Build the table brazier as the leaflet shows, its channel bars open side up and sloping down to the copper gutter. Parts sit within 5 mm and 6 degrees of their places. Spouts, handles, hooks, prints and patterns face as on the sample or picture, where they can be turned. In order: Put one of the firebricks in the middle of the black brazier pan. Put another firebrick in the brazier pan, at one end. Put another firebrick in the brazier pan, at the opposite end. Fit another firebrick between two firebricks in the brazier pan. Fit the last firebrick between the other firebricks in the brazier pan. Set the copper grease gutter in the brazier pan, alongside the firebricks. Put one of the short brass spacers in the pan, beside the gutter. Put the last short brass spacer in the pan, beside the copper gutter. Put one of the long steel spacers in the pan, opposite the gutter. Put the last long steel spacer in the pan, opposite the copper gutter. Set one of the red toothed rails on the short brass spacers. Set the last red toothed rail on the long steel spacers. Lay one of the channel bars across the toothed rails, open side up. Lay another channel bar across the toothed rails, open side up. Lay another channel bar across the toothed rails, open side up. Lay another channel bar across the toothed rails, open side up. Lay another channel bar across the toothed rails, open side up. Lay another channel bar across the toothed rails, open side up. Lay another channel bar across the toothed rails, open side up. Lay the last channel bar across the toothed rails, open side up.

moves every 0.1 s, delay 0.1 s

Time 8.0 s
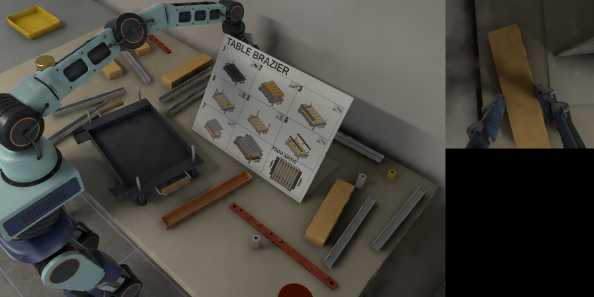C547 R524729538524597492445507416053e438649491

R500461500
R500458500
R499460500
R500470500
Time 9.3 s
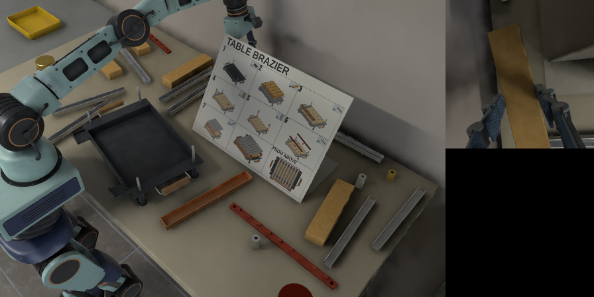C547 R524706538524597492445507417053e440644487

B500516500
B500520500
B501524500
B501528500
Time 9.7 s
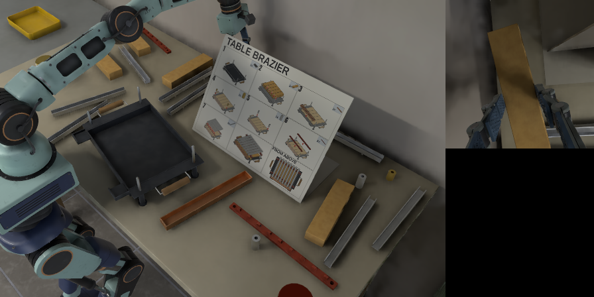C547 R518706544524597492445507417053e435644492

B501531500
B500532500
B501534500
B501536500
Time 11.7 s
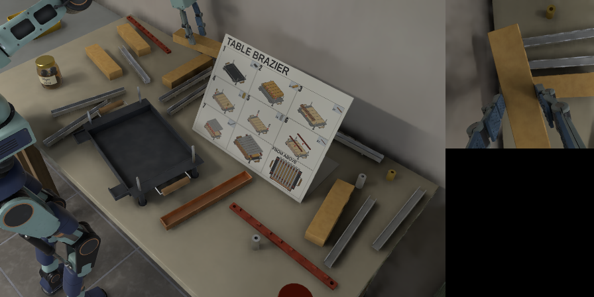C547 R478706583524597492445507416053e394644532

R498482494500499500500
R495478486500497500500
R492479478500495500500
R490480472500494500500
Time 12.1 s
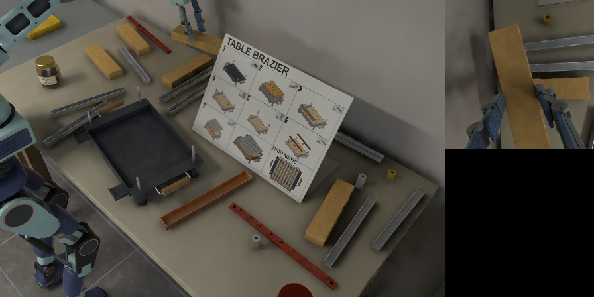C547 R477700578524597493448507415053e391636531

R487483462499491501500
R485488454499487502500
R482492448500485502500
R482495448499485502500
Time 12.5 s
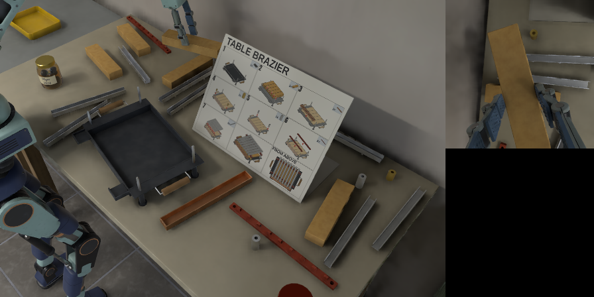C547 R472694562523597498464507407053e380612525

R482498447499485502500
R482498448499485502500
R482498447499485501500
R483498448500485501500
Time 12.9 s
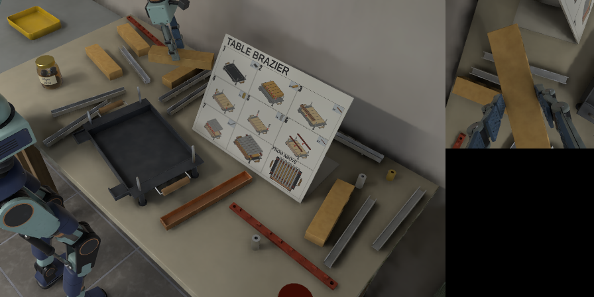C547 R464694539521598503487506401053e372595509

R483499448500485501500
R483498447500484501500
R482498448500484500500
R483499448500485500500
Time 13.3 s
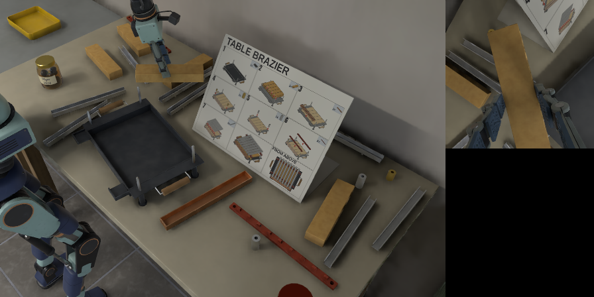C547 R456694516519598509511507401053e367586493

R483499449500485500500
R483500448500484500500
R482502447500484499500
R483505449500484498500
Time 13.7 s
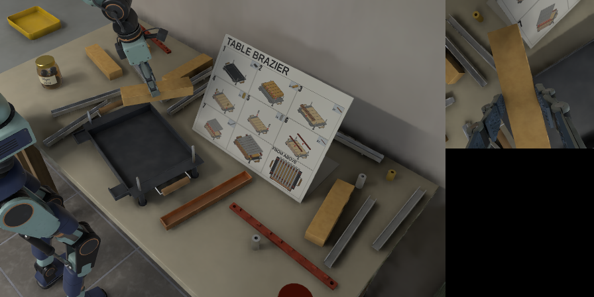C547 R449694496518597514531508405053e361581480

R483510449500484498500
R484514452500486499500
R487520459500489499500
R489525468500493499500
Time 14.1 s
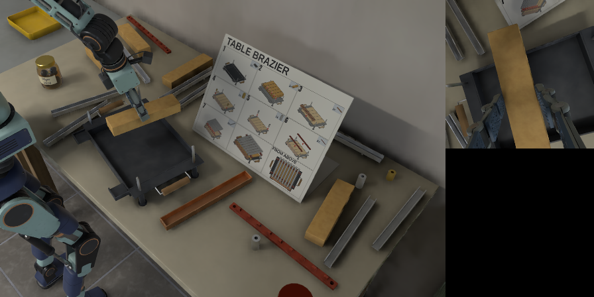C547 R441700472516597519554508416053e359580472

R494524480499497500500
R497519491
R499509498
hold
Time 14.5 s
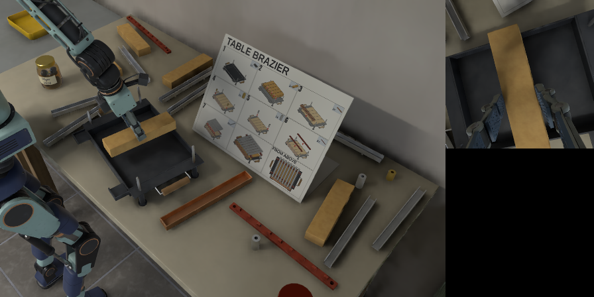C547 R438710465515597520558508419053e366582470

hold
hold
R500499500
R499501500
R498502500501499499500
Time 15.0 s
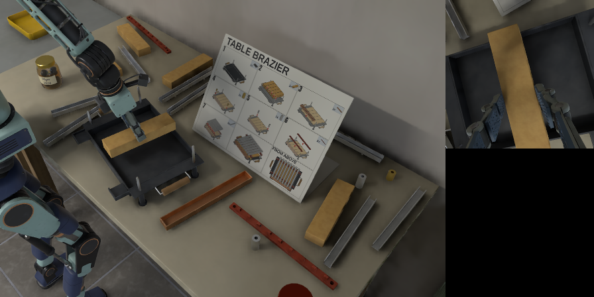C547 R438710464515597519558507419053e366582470

R498503500
R498503500
R499503500
R499503500500500499500
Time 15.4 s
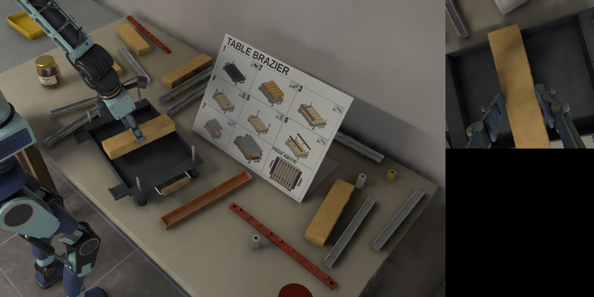C547 R438712465516597520559507419053e367582470

R499503500
R499504500
R500504500
R500504500
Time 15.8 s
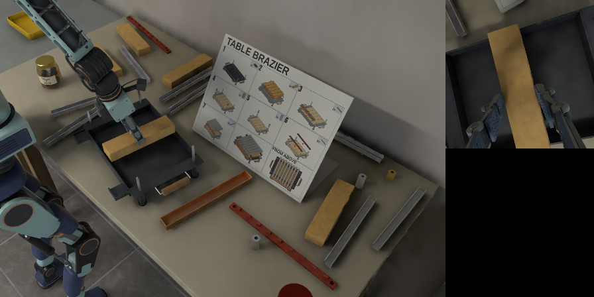C547 R437714465517597520559507419053e368583470

R500503500
R500503500
R500503499
R499503499
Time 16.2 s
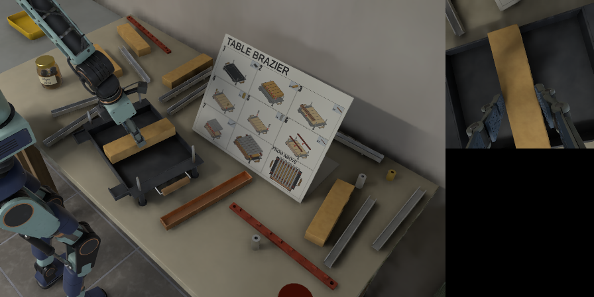C547 R438717465516597520559507419053e370583470

R499503500
R500504500
R500504500
R500503500
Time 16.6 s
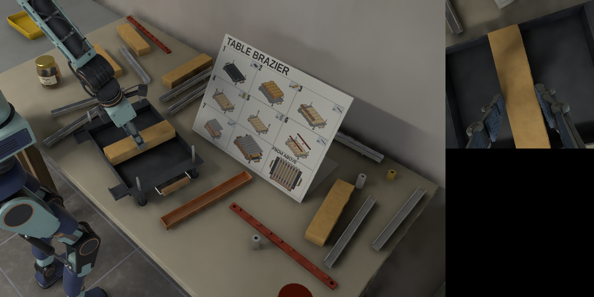C547 R437719465516597520559507419053e372584469

R499503500
R500503500
hold
hold
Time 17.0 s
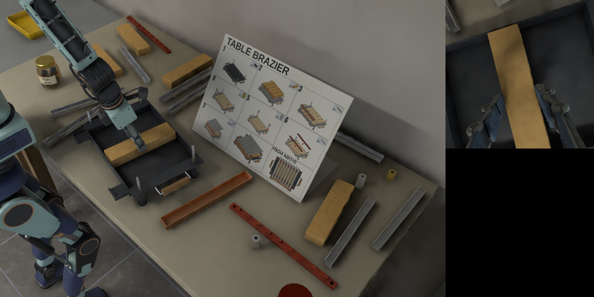C547 R437721465516597520559507419053e374585469

hold
R499500500500500500510
R499500500500500500507
hold
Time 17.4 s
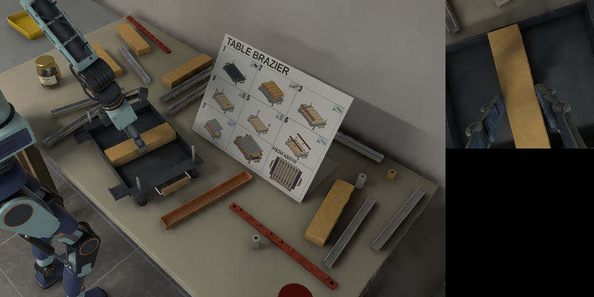C547 R437721465517597520559507419058e374585469

hold
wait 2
R499493501
R497486504500500500517
R489484514500499500500
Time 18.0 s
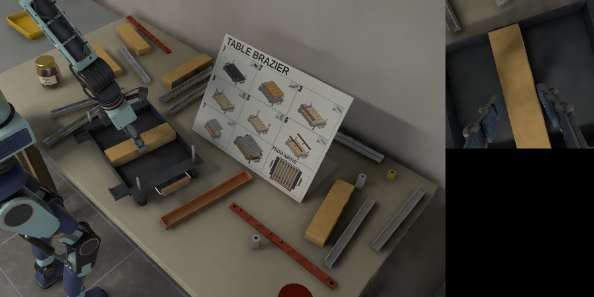C547 R437721465516597520559507419060e373585469

R481487525499496500500
R475492532497491499500
R472496536496486499500
R472499536496484499500
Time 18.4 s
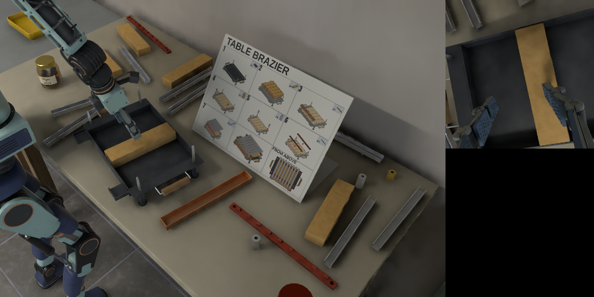C547 R430714474516597519564505423077e362580471

R473500535496483499500
R473500534495482499500
R473500535495482500500
R475500535496483500500
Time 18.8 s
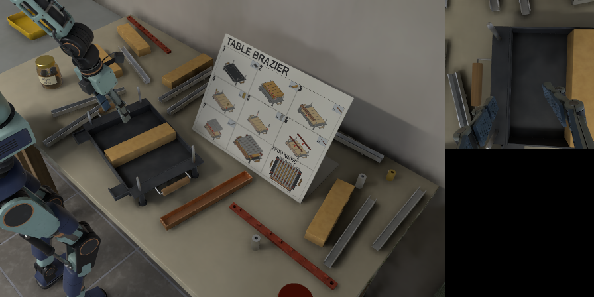C547 R418714490514598516582498442077e353578473

R476500537496482500500
R478500537496482500500
R480500538497482500500
R481500539497482500500
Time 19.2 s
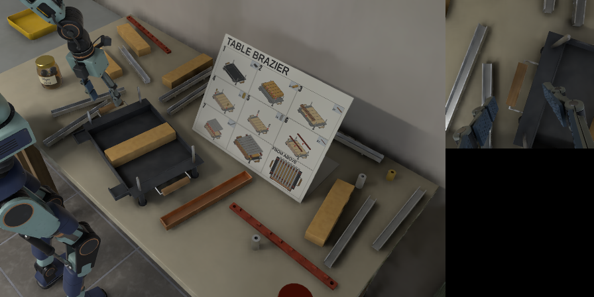C547 R408714506510599512594494466077e349577476

R482500540497482500500
R485500540497482501500
R487501540497483501500
R489500541497483501500
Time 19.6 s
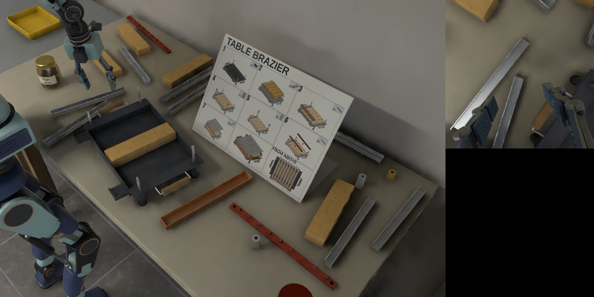C547 R400714524508599509600493494077e350578482

R490500542497482501500
R492500543498482501500
R493500542498482501500
R494500543498482501500e508511527
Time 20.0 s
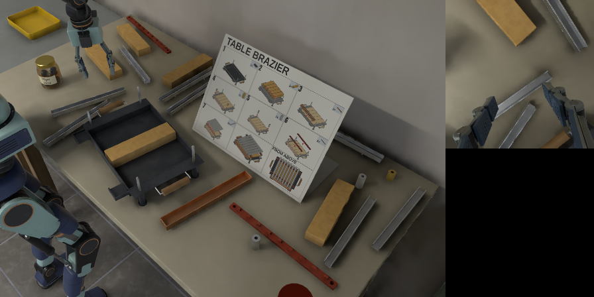C547 R396714542504600505598495521077e354581491

R495501544498482501500
R495501543498482501500
R495500544498483501500
R496503544499486501500
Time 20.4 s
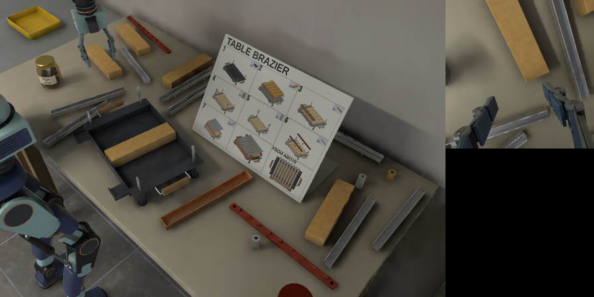C547 R394714561502600502588498547077e358587503

R496507542500490501500
R497510529500495501500
R498511516
R499507506
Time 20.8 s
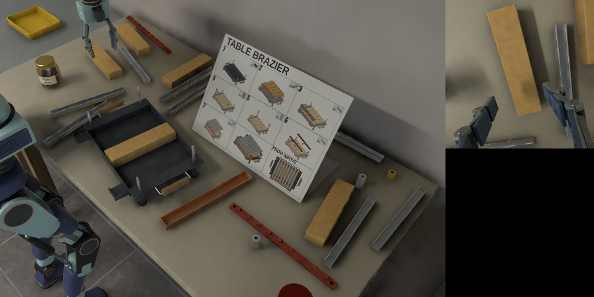C547 R392717578500600499580501560077e363594515

R500502502
hold
hold
R497502504
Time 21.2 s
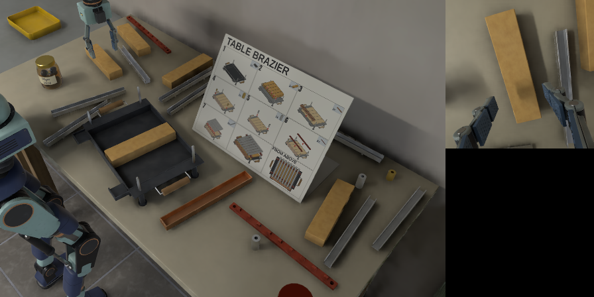C547 R392719580500600500580500560077e363596516

R493505509
R490510514
R489514516
R492516512
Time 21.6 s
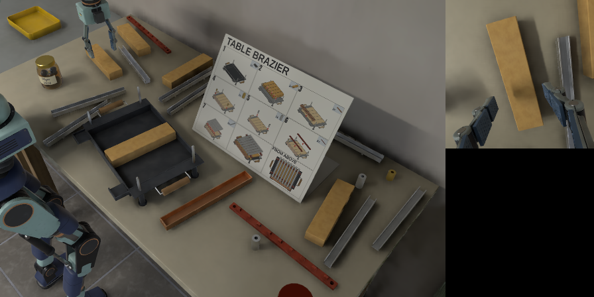C547 R390721583500600500580500560077e363598519

R496517505
R499514501
R500510500
hold
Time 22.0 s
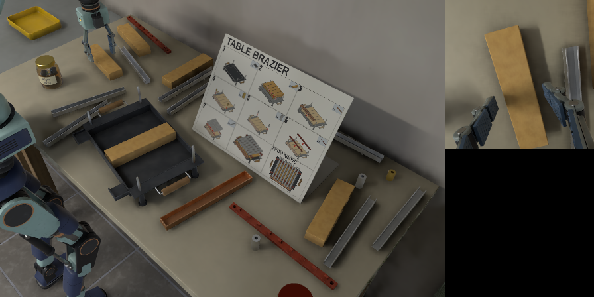C547 R387728587500600500580500560077e363602524

hold
R500500500
R500500500500500500464
hold
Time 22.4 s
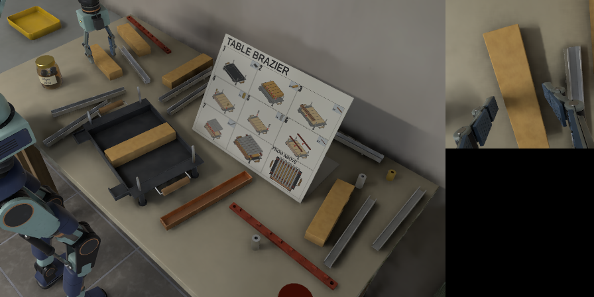C547 R387729587500600500580500560077e364602524

hold
hold
hold
hold
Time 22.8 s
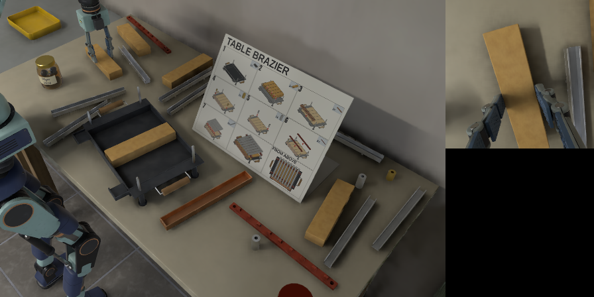C547 R387729587500600500580500560053e364602524

hold
hold
Re493499503
Re485499506
Re481500508
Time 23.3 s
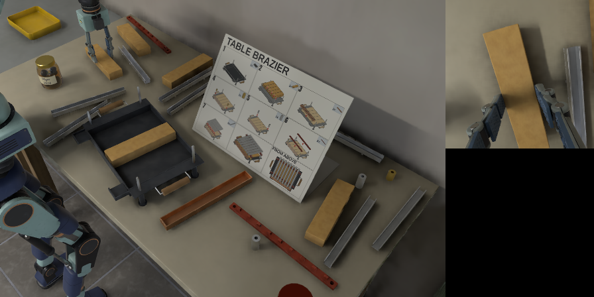C547 R387729587499600500580500560053e363602525

Re479501509
Re478501509
Re478502509
Re478503509
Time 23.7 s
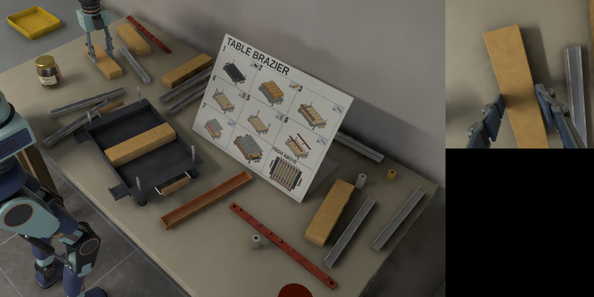C547 R387729586499600500580501560053e355602528

R500494500
R500486499
R502475490e492485486
R504465477
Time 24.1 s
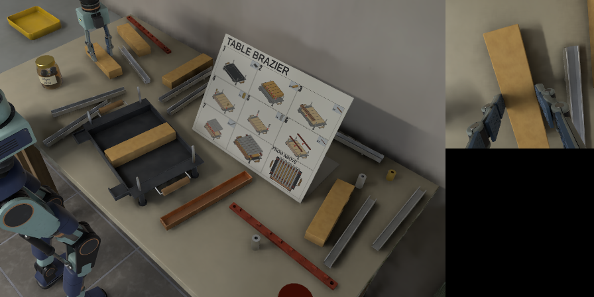C547 R387727586500600500580501560053e349602530

R506466465501504500500
R507471459500509500500
R507478459499514500500
R506482464499517500500
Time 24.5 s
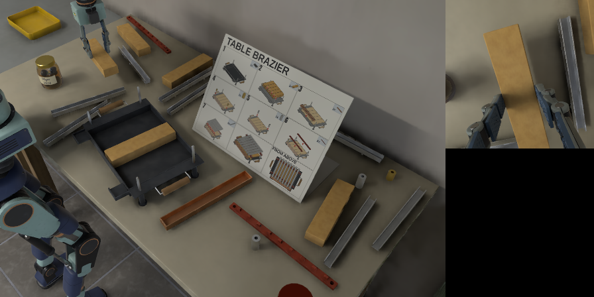C547 R390714571500600501585500553053e346592517

R505484468500518500500
R505484468500518500500
R505484468500518500500
R505485468499518501500
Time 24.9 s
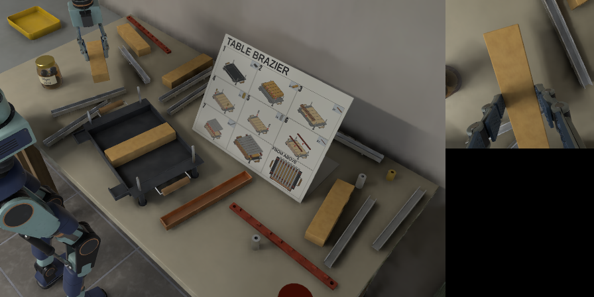C547 R392708556500600501596499527053e344585506

R505485469499518501500
R505485469500518500500
R505484468500518500500
R505484468500518500500
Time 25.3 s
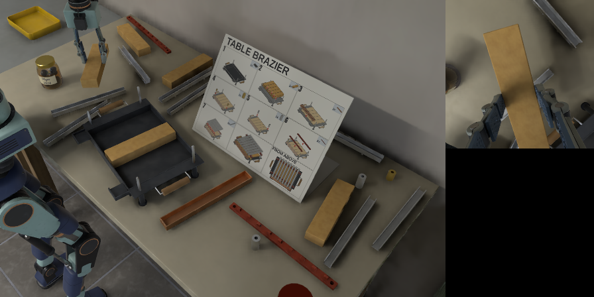C547 R394703542500600501600500500053e343580495

R505484468499518500500
R505485468499518500500
R506485468500518500500
R507485469500518500500
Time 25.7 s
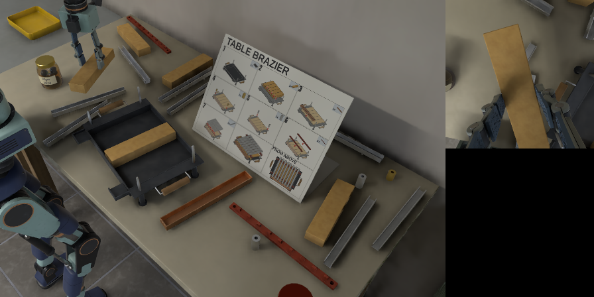C547 R396697528500600500596500472053e342577482

R508484470500518501500
R509484470500518501500
R510485470500518500500
R511485470499518500500
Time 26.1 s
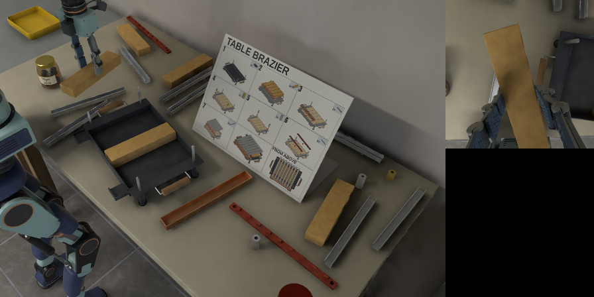C547 R399692516500600501586501449053e340576469

R513484471499517500500
R515484473500517500500e498501483
R521484472500516500500e500501491
R528483472500514500500e503500503
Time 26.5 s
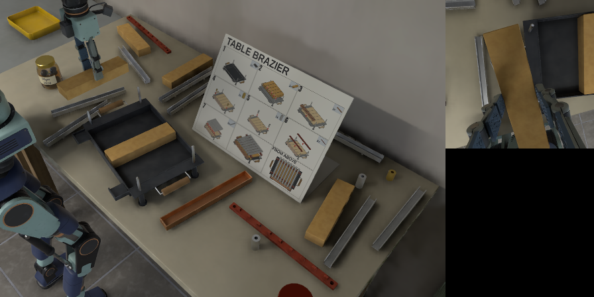C547 R406685502499600500567501426053e339576461

R533491476500508499500
R531505481
R526523486
R519537491
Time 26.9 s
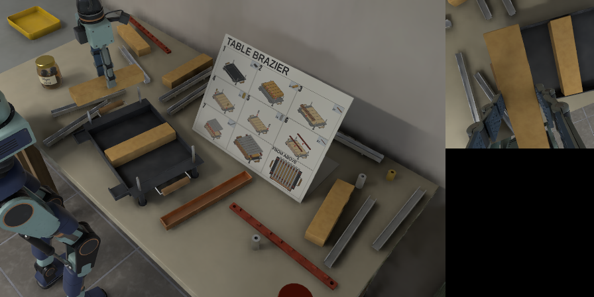C547 R419685492500600501559501419053e342576468

R512544494
R506544496
R502535498
R500524499
